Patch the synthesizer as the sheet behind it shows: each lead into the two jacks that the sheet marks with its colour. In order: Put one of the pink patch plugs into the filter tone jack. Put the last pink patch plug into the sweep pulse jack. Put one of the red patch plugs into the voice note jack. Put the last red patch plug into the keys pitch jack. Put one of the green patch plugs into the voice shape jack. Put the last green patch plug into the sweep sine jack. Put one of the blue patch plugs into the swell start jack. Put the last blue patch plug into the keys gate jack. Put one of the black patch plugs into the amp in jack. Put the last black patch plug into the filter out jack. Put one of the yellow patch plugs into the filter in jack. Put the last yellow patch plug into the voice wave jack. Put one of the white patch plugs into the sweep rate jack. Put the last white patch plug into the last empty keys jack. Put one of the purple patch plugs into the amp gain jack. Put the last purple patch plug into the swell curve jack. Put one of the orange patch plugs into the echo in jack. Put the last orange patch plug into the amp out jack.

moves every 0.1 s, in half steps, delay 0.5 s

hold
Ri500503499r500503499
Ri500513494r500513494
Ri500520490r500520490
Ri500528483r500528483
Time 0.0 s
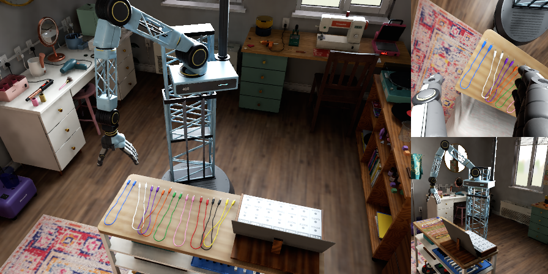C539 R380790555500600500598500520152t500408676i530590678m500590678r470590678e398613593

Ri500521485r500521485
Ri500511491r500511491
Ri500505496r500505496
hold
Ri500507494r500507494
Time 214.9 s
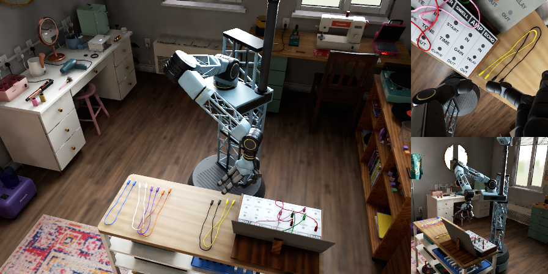C539 R537805527493600493406491466024t500475658i530625657m500523660r470623659e464673583

R374500539
R376500538
R374500539e443494584
R374500541501502502500e447496585
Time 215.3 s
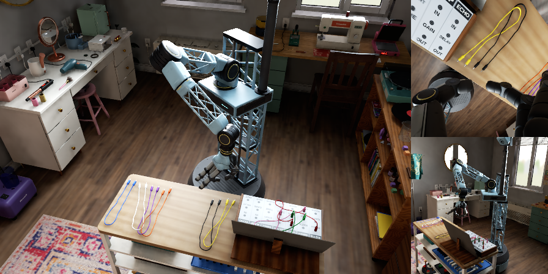C539 R507805536492600494406491466024t500475658i530625657m500523660r470623659e443667603

R374500541
R374500539
R374500539501500504500
R374500539
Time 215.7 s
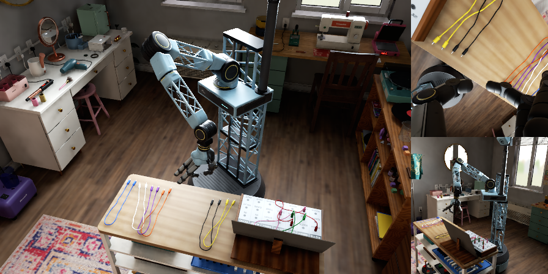C539 R483805544491599494406490466024t500475658i530625657m500523660r470623659e434664616

R376498538
R374500539501502502500
R376508538
R384520537
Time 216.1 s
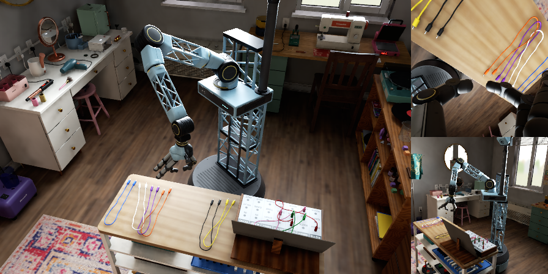C539 R456805552491599495406490467024t500475658i530625657m500523660r470623659e423663634

R395544533499500503500
R404568530499500504500
R412588527e465568515
R416594528
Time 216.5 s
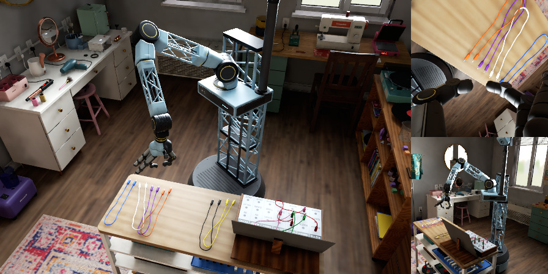C539 R429805561490599495406489467024t500475658i530625657m500523660r470623659e417664650

R425590527
R433580522
R456556514501502504500
R477530506
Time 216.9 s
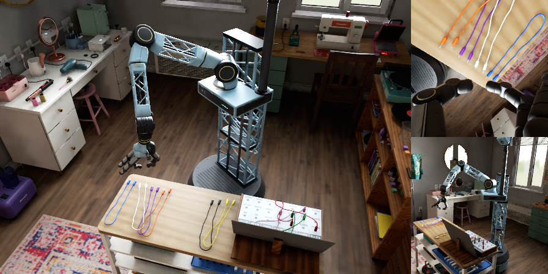C539 R405819568489599495407488467024t500475658i530625657m500523660r470623658e408676660

R492510503499500503500
hold
R500498500
R501498497
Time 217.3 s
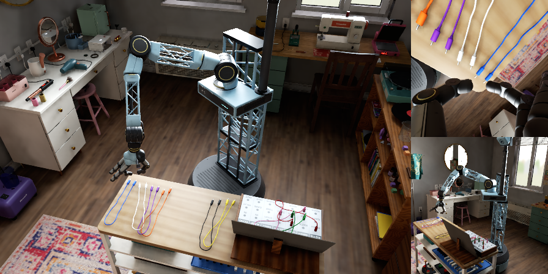C539 R391835573489599496406488467024t500475658i530625657m500523660r470623658e404687662

hold
hold
R500506500500498500500
R502516499501496497500
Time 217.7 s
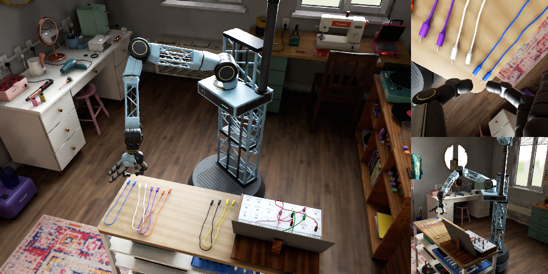C539 R389837574487599495406487467024t500475658i530625657m500523660r470623658e403690662

R501534497502492495500
R499550496504490492500
R501552497504490492500
R502544499502492495500
R500532500501494497500
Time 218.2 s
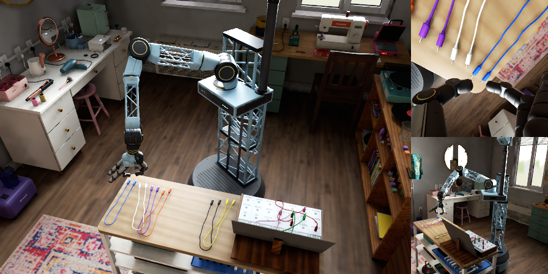C539 R390838574487599495407487466024t500475658i530625657m500523660r470623658e403691661

R500524500
R500516500
R500508500
R500502500
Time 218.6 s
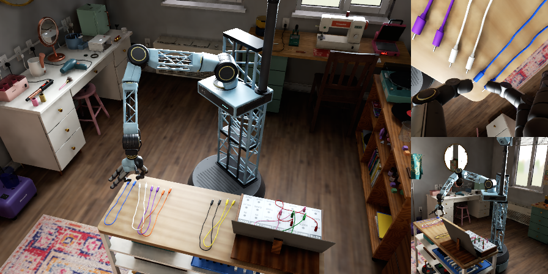C539 R390847573493600497409493460024t500475658i530625657m500523660r470623658e401701660

Rt500501500m500498500r500502498
Rt500504500m500495500
Rt500504500m500495500
Rt500504500m500495500r500502498
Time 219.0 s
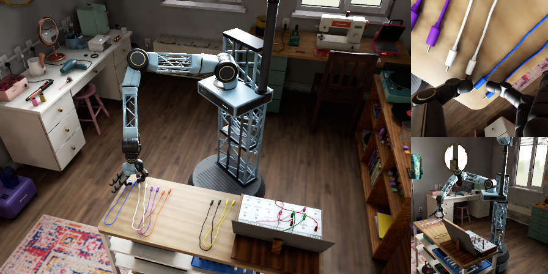C539 R390852573494600498409494458024t500475658i530625657m500523660r470623658e400704659

Rt500504500m500495500
Rm500495500
Rt500504500m500498500
Rt500501498i500498501m500496497r500502498
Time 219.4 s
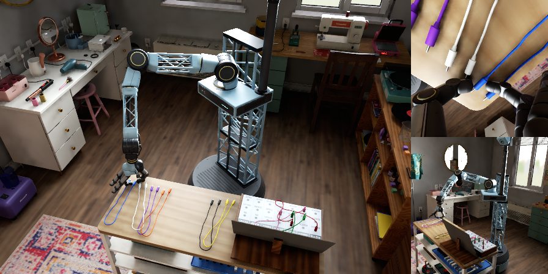C539 R390852573494600497409493458021t500476658i530625657m500521660r470623659e400704659

Ri500495504m500496497r500499500
R498492501t500502499i500493506m500494498r500498501
R500480500t500502499m500496499r500499501
R500460500t500503499i500493505m500496499r500501499
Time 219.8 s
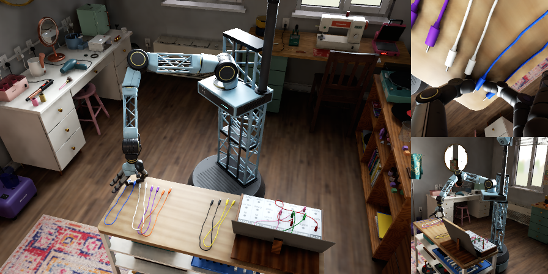C539 R390852573494600497409493458012t500480658i530625657m500515661r470622659e400704659

R501448502t500504499i500494505m500496499r500501499
R500454500t500505498i500493505m500495498r500499501
R502472499t500505498i500494504m500494497r500495503
R500488500t500506497i500497502m500492496r500495504
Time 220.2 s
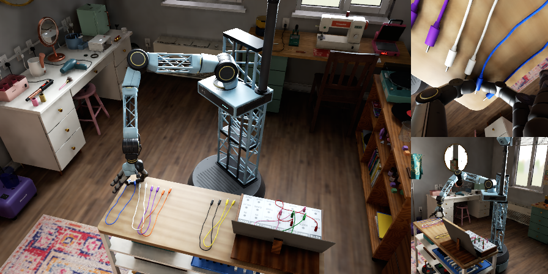C539 R390851573494600497409493458006t500482657i530619661m500511659r470616664e400703659

R500496500i500496502m500491496r500495503
Rt500507497i500495503m500490495r500494504
Ri500495503m500489495r500496502
Rt500508496i500494503m500488494r500494504
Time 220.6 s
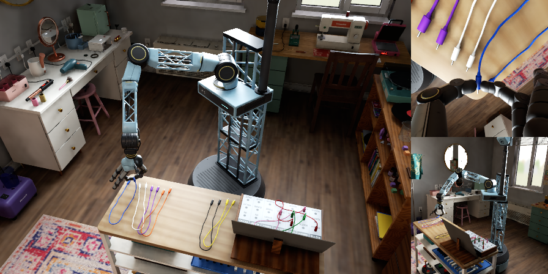C539 R390843573494600497409493458005t500483657i530613666m500511659r470617663e401697661

Rt500509495i500494503m500487493r500494504
R498494501t500510495i500497501m500486492r500495503
R498486501i500502499r500500499
R496460499t500510494i500504498m500485491r500502498
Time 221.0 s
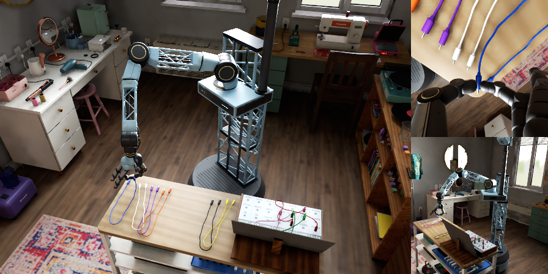C539 R390841573494600497409493458005t500483658i530607670m500511660r470610668e401696662

R496428499t500511493i500504498m500484490
R491398499m500483490
R489382500
R489374498t500512493m500482489r500499501
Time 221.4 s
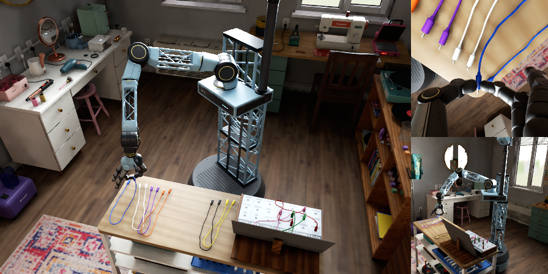C539 R390841573494600497409493458005t500483658i530601673m500511660r470604672e401696662

R489374500
R490374497t500513492i500499501m500480488r500498501
R489374498501500497500
R489374498t500514491i500498501m500479486r500498501
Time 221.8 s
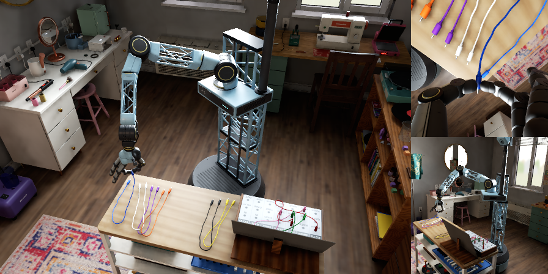C539 R388827573493600497409493458004t500484658i530604671m500511660r470605671e403687665

R489374498501500497500
R489374498503500497500t500515490i500497501m500478485r500498501
R489376498
R489376498501500496500i500498501m500476484r500497502
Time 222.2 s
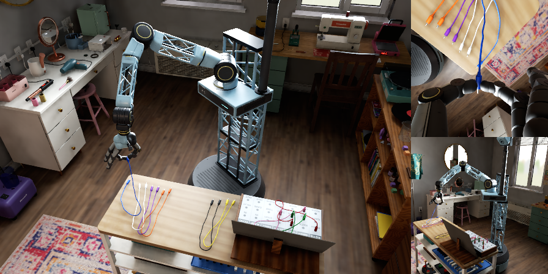C539 R386800573493600497409493458004t500484658i530605671m500511661r470605671e409672672

R491374499501500496500
R494374500t500516489i500498501m500475483r500497502
R496374499504500499500t500517488i500497502m500475482r500497501
R495376498503500497500
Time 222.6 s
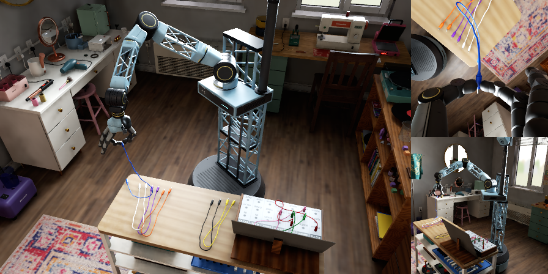C539 R384773572495600498409494458004t500484659i530602673m500511661r470603672e414660677

R495376498t500518488i500497501m500474481r500498501
R494376500501502497500e529464487
R494374500i500498501m500473481r500498501e529466481
R497378497501500497500e525472476
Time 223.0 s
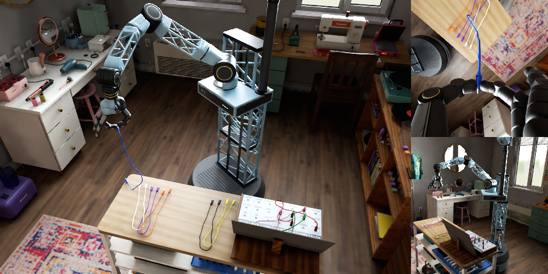C539 R382746572497600498409496458004t500484659i530600674m500511661r470600674e420651680

R495390498503500497500
R494414500
R497450499
R498478501
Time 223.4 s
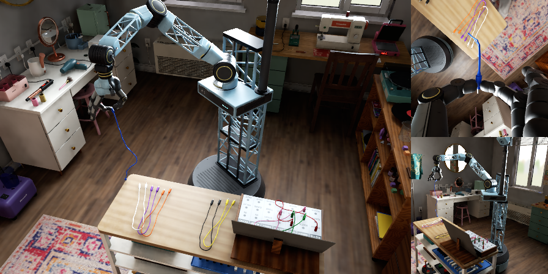C539 R381715572499600499409498458004t500484659i530596675m500511661r470597675e428642678

R498492501
hold
hold
hold
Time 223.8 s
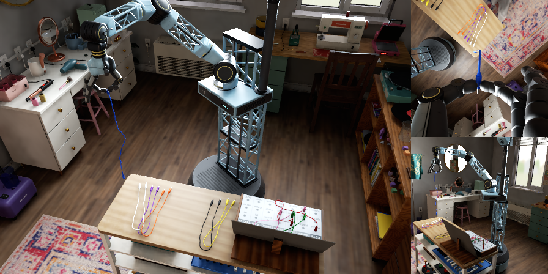C539 R380695572500600500409500458004t500484659i530596676m500511661r470595676e431639675

hold
hold
hold
hold
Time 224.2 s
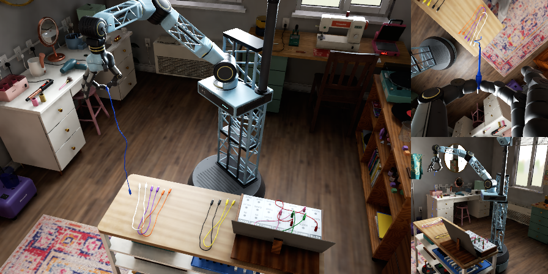C539 R380692572500600500409500458004t500484659i530596676m500511661r470595676e431638674

hold
hold
hold
hold
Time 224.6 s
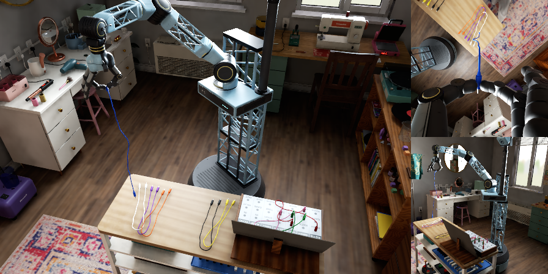C539 R380692572500600500409500458004t500484659i530596676m500511661r470595676e431638674

hold
hold
hold
hold
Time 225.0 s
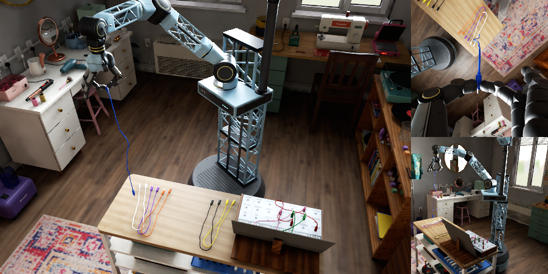C539 R380692571500600500409500458004t500484659i530596676m500511661r470595676e431638674

hold
hold
hold
hold
